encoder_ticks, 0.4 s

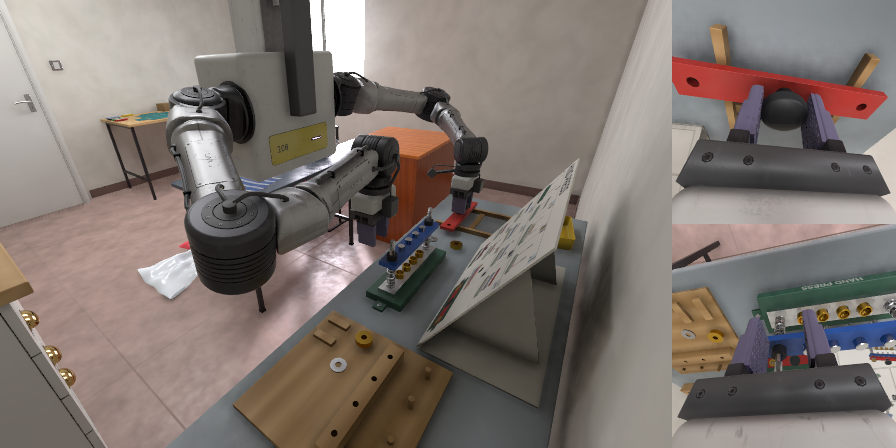R joints 73 32 -84 129 77 -96 95, 359 -78 131, -1 0 -100, -2 100 0, 38. L joints 66 69 -88 118 73 -77 51, 412 346 49, 0 0 -100, 0 100 0, 42. Torso joints 311. Base. Camera 676 -587 472, -56 68 -47, 78 62 -4
2881,2407,1089,3513,2926,952,3123,38,2804,2832,1052,3394,2881,1174,2627,42,311,0,0,2048

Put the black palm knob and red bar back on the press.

2846,2594,1079,3557,2888,1006,2982,38,2803,2832,1052,3393,2880,1174,2627,32,311,0,0,2048
